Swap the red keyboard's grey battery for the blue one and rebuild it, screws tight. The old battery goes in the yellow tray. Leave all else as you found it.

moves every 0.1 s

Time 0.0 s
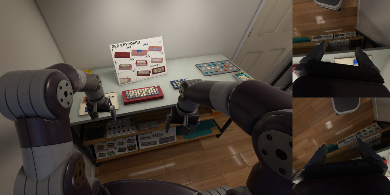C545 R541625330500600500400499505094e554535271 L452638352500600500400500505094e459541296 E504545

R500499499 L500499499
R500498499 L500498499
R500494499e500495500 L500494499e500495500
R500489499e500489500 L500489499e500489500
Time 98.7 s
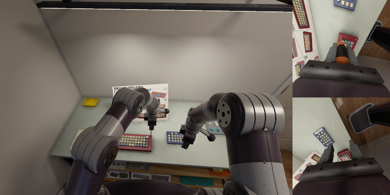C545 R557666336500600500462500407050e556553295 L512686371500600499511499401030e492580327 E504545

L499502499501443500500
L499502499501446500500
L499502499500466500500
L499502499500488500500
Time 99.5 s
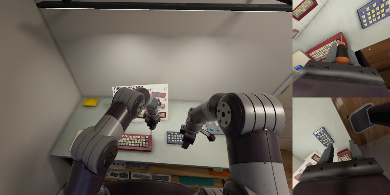C545 R557666336500600500462500407050e556553295 L512686371500600500575500434030e491580327 E504545

L499498499500498500500
L499498499500497500500
L499497499500497500500
L500497499500498500500
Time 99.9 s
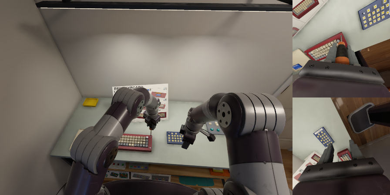C545 R557666336500600500462500407050e556553294 L512685371500600500577500436030e491579326 E504545

L500497499500498500500
L499496499500497500500
L499491499
L499487499500498500500
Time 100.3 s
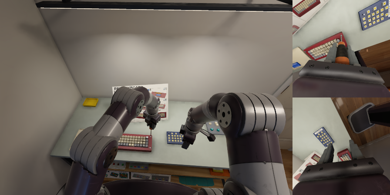C545 R557666336500600500462500407050e556553294 L512683371500600500579500439030e491578326 E504545

L499486498
L499488498
L500492499
hold
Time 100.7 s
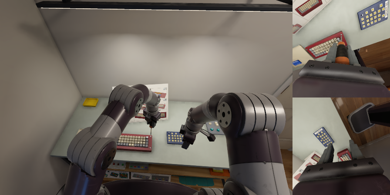C545 R557666336500600500462500407050e556553295 L512679371500600500580500440030e491575324 E504545

hold
hold
L496495499501507500500
L491492500501515500500
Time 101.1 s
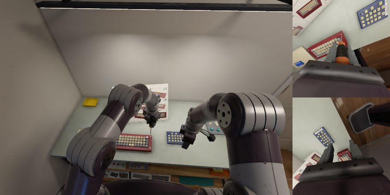C545 R557666336499600500462500407050e556553294 L511678371500600501575500434030e490574324 E504545

L486494500500525500500
L481498500499535500500
L477500501500544500500
L475500502500549500500
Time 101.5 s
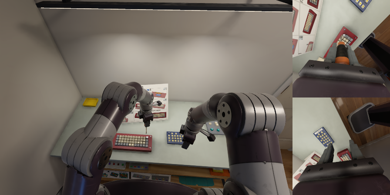C545 R557666336499600500462500407050e556553294 L503677372500600500527500404030e486572324 E504545

L474500501500551500500
L473500500500552500500
L473500501500553500500
L474499502500553501500
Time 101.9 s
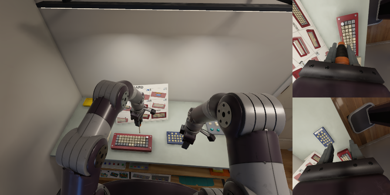C545 R557666336499600500462500407050e557553295 L491678372500600500450500413030e479571325 E504545

L473500501500553501500
L473500501500552500500
L474500501500552500500
L474500501500553500500
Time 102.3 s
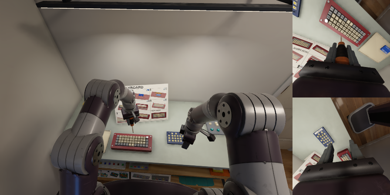C545 R557666336500600500462500407050e557553294 L480678373500600500403500476030e473570326 E504545

L474500501500553500500
L474500501501552501500
L473500501501552501500
L473500501500553501500
